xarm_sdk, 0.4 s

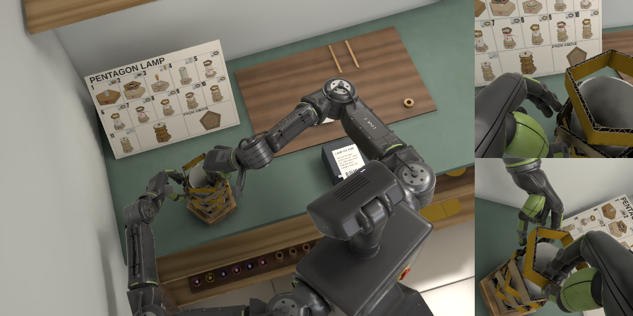R 468 47 223, 8 3 -100, 90 43 9, 0, tips 15 39 125, 24 54 126, 7 54 126, -10 42 56, -22 42 51. L 552 121 154, -25 -52 -82, -90 43 1, 38, tips 15 -20 124, 24 -73 126, 6 -73 125, -10 -40 66, -22 -39 60. Base. Camera -182 429 1740, 38 -27 -88, -71 -70 -9
right.set_servo_cartesian([467.6, 47.3, 223.4, 175.1, 0.5, 115.6])
right.set_gripper_position(0)
right.move_thumb(15.1, 39.3, 124.6)
right.move_index(23.8, 54.2, 125.5)
right.move_middle(6.5, 54.1, 125.6)
right.move_ring(-10.0, 41.9, 56.2)
right.move_little(-21.8, 41.7, 51.2)
left.set_servo_cartesian([551.8, 121.4, 154.5, 179.6, -35.3, -115.5])
left.set_gripper_position(333)
left.move_thumb(15.1, -20.4, 124.4)
left.move_index(23.7, -72.8, 125.6)
left.move_middle(6.2, -73.1, 125.3)
left.move_ring(-10.2, -40.1, 66.3)
left.move_little(-21.6, -39.1, 59.6)
base.move(0.0, 0.0, 0.0)

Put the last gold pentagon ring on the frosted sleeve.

right.set_servo_cartesian([470.2, 45.5, 222.3, 174.7, 0.3, 115.9])
right.move_thumb(16.1, 48.7, 121.4)
right.move_index(22.6, 49.1, 123.7)
right.move_middle(5.8, 49.0, 123.0)
right.move_ring(-10.5, 41.5, 56.7)
right.move_little(-21.3, 41.3, 51.4)
left.set_servo_cartesian([551.3, 121.0, 154.9, 179.6, -35.2, -115.5])
left.set_gripper_position(336)
left.move_thumb(15.3, -20.1, 124.4)
left.move_index(23.7, -73.5, 125.6)
left.move_middle(6.2, -73.2, 125.3)
left.move_ring(-10.3, -40.2, 66.5)
left.move_little(-21.4, -39.1, 60.2)
base.move(0.0, 0.1, 0.0)
